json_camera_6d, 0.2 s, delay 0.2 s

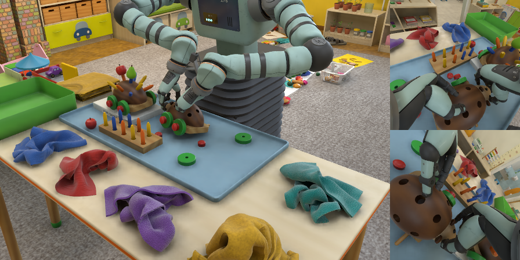R -80 -85 1300, 10 71 69, -77 50 -40, 26, tips 12 12 104, 13 65 105, 5 36 62. L -31 -75 1223, -4 19 98, 70 -69 16, 8, tips 12 -23 104, 13 -51 104, 6 -37 53. Base. Camera 609, -1 -88 -47
{"right": {"position": [-0.080, -0.085, 1.300], "rotation": [0.636, 0.488, -0.598, -0.765, 0.501, -0.405], "gripper": 0.026, "thumb": [0.012, 0.012, 0.104], "index": [0.013, 0.065, 0.105], "middle": [0.005, 0.036, 0.062]}, "left": {"position": [-0.031, -0.075, 1.223], "rotation": [-0.711, -0.695, 0.107, 0.702, -0.694, 0.160], "gripper": 0.008, "thumb": [0.012, -0.023, 0.104], "index": [0.013, -0.051, 0.104], "middle": [0.006, -0.037, 0.053]}, "base": [0.000, 0.000, 0.000]}

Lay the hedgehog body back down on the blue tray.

{"right": {"position": [-0.080, -0.086, 1.300], "rotation": [0.636, 0.488, -0.597, -0.765, 0.500, -0.406], "gripper": 0.025, "thumb": [0.013, 0.014, 0.104], "index": [0.013, 0.065, 0.105], "middle": [0.005, 0.037, 0.062]}, "left": {"position": [-0.030, -0.075, 1.227], "rotation": [-0.708, -0.698, 0.107, 0.705, -0.691, 0.159], "gripper": 0.000, "thumb": [0.015, -0.049, 0.095], "index": [0.018, -0.026, 0.091], "middle": [0.006, -0.037, 0.053]}, "base": [0.000, 0.000, 0.000]}
